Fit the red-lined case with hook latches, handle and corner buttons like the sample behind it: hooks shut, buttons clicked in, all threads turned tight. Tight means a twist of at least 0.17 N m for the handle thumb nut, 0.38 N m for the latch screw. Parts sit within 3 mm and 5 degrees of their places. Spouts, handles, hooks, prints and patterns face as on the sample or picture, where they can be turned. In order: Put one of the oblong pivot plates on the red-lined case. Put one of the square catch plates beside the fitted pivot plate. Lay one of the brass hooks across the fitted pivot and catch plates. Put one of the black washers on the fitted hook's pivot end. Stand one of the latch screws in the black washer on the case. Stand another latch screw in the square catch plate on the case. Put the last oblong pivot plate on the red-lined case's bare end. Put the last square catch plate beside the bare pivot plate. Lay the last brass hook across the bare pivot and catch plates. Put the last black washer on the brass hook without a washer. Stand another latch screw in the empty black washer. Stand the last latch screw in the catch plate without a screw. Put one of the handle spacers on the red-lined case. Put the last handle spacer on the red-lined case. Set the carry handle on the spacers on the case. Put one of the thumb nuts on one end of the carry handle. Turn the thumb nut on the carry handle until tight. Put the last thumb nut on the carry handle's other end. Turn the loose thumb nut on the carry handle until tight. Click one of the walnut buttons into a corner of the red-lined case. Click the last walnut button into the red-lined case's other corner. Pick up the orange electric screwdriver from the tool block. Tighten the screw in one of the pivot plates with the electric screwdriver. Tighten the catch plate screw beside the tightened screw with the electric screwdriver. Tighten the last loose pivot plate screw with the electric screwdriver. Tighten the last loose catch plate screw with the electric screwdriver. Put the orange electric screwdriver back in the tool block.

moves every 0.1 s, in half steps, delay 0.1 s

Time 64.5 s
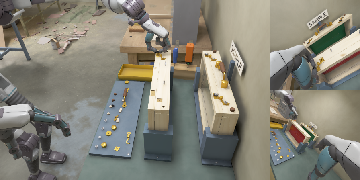C538 R429609340528596510590470532119t521486652i530630654m506630655e281555321 L523631494500600500401500515002t525458633i527427636m509444579e430569592

hold
L500504500
hold
hold
L500502500
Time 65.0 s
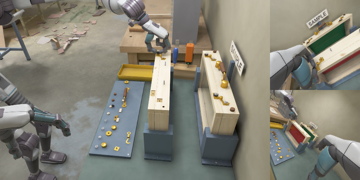C538 R429609340528596510590470532119t521486652i530630654m506630655e281555321 L523632494500600500401500515002t525458633i527427636m509444579e430570592

L500504500
L500506500
L500506500
L500508500
L500508500
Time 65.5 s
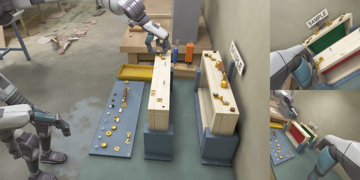C538 R429609340528596510590470532119t521486652i530630654m506630655e281555321 L523633494500600500401500515002t525458633i527427636m509444579e430570592

L499508501
L500500500
hold
hold
hold
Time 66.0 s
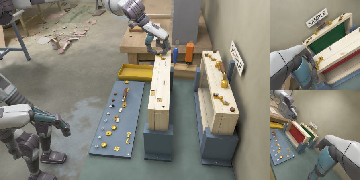C538 R429609340528596510590470532119t521486652i530630654m506630655e281555321 L523633494500600500401500515002t525458633i527427636m509444579e430571592

hold
hold
Lt500497499i500503499
Lt500499500i500501500
Lt500501500i500499500
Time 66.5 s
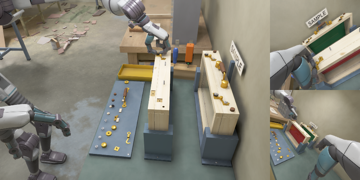C538 R429609340528596510590470532119t521486652i530630654m506630655e281555321 L523633494500600500401500515002t525458633i527427636m509444579e430571592

hold
Lt500502500i500498500
Lt500502500i500497500m500501503
Lm500501508
Lm500502509
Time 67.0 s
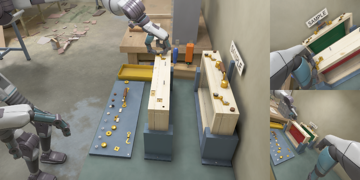C538 R429609340528596510590470532119t521486652i530630654m506630655e281555321 L523633494500600500401500515005t524460633i527424636m509445582e430571592

Lm500501509
Lm500500506
hold
Lm500499502
hold
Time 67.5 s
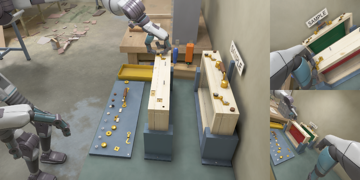C538 R429609340528596510590470532119t521486652i530630654m506630655e281555321 L523633494500600500401500515005t524460633i527423636m509446592e430571592

L499498501t500499500i500501500
L499490501
L500478500
L500466500
L493458499
L473452496
